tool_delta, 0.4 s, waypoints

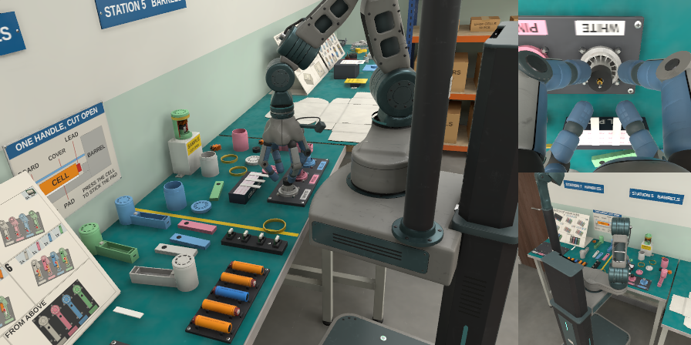R 30 518 1018, 0 100 -1, -91 0 -41, 43, tips 0 -31 157, 31 0 158, 0 31 158, -31 0 157. Base. Camera 592, -4 45 89, 100 8 0

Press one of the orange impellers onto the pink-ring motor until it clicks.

R511583452497502495502t500499500i501500500m500501500r499500500 B500500500
